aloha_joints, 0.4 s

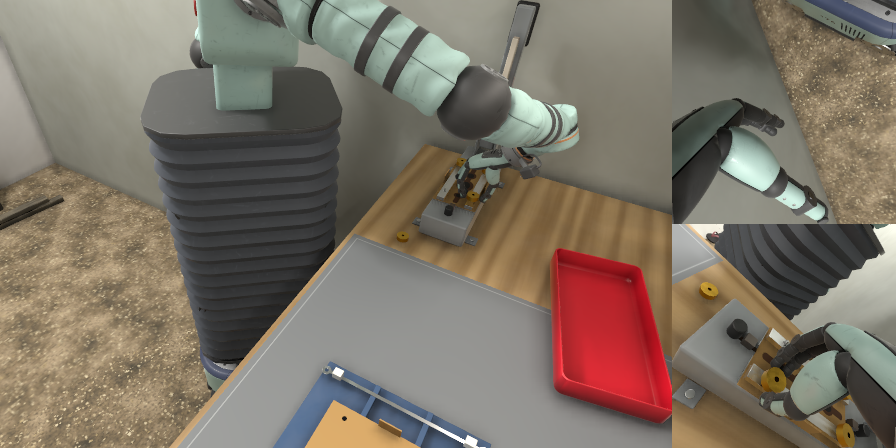R joints 56 50 -72 73 141 -93 -82, 423 -227 838, 0 -1 -100, -70 72 -1, 26, tips 12 20 104, 21 57 105, 5 60 106. L joints -28 10 0 51 0 -30 0, -102 383 500, -68 30 -67, -70 0 71, 81, tips 13 10 103, 18 -89 104, 3 -89 105. Torso joints 310. Base. Camera -2 -906 1366, 15 75 -64, 98 -17 3
[-0.496, 0.174, 0.000, 0.887, -0.001, -0.531, 0.002, 1.00, 0.013, 0.010, 0.103, 0.018, -0.089, 0.104, 0.003, -0.089, 0.105, 0.986, 0.875, -1.253, 1.276, 2.456, -1.626, -1.438, 0.32, 0.012, 0.020, 0.104, 0.021, 0.057, 0.105, 0.005, 0.060, 0.106, 0.310, 0.000, 0.000, 0.000]

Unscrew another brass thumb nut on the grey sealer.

[-0.497, 0.175, -0.001, 0.889, 0.000, -0.533, 0.002, 1.00, 0.013, 0.010, 0.103, 0.018, -0.089, 0.104, 0.003, -0.089, 0.105, 0.834, 1.114, -1.225, 1.618, 2.131, -0.859, -0.912, 0.35, 0.012, 0.019, 0.104, 0.020, 0.059, 0.105, 0.005, 0.060, 0.105, 0.310, 0.000, 0.000, 0.000]
